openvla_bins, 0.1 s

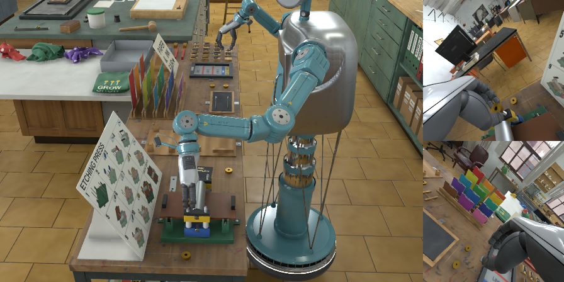R 75 -465 2133, 0 85 53, -100 -2 4, 27, tips 14 26 124, 21 68 125, 4 68 125. L -69 171 1242, 0 86 51, -21 -50 84, 18, tips 15 -31 124, 23 -64 125, 6 -64 124. Base. Camera 949, 0 -85 -53

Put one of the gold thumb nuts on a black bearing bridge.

128 128 128 128 128 128 73 128 128 128 128 128 128 128 128 128 128 130 129 128 128 128 7 128 128 128 128 128 128 128 128 128 128 128 128
